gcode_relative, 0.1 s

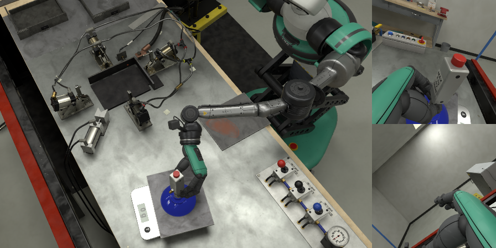R 508 -106 438, 55 83 -12, 83 -52 20, 96, tips 15 -12 123, 21 106 124, 4 106 125, -13 107 122, -28 104 102. L 819 322 116, 76 22 -61, 28 -96 2, 9, tips 14 -33 124, 17 -54 125, 3 -60 125, -13 -54 121, -28 -54 110. Camera 1019 755 1200, -26 -48 -84, -86 52 -3

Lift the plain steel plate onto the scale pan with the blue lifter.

T2 G91 G1 X0.4 Y1.1 Z-6.9 A0.2 B-0.3 C0.2 S0.0
